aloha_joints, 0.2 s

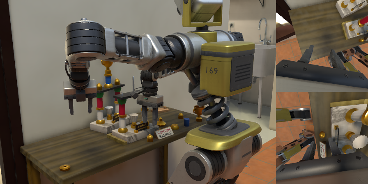R joints 70 12 -96 113 68 -89 4, 283 22 94, 0 0 -100, 99 15 0, 41. L joints 48 109 -62 137 88 -47 3, 318 341 206, 37 -20 -91, -48 -88 0, 54. Torso joints 367. Base. Camera -617 893 532, 72 -65 -24, -67 -74 -1
[0.843, 1.907, -1.086, 2.396, 1.540, -0.827, 0.060, 0.49, 1.222, 0.204, -1.677, 1.968, 1.186, -1.545, 0.071, 0.38, 0.367, 0.000, 0.000, 0.000]

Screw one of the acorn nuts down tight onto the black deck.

[0.843, 1.907, -1.086, 2.396, 1.539, -0.827, 0.061, 0.49, 1.170, 0.211, -1.731, 1.918, 1.116, -1.486, 0.033, 0.38, 0.367, 0.000, 0.000, 0.000]
